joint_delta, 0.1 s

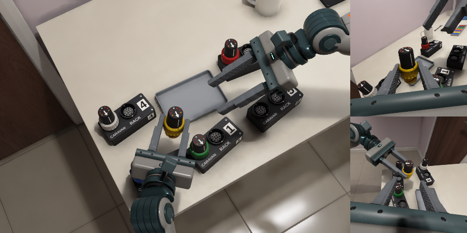R joints -37 62 43 128 -87 54 -20, 473 -438 250, 66 49 -58, 57 -82 -5, 64. L joints 35 -12 -49 86 46 -52 149, 560 -369 179, 19 -91 -37, -98 -16 -12, 49. Torso joints 726. Camera 361 -11 1095, 20 -37 -91, -93 -36 -6

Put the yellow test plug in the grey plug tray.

R530523455530436446602500 L500500500501500500500490
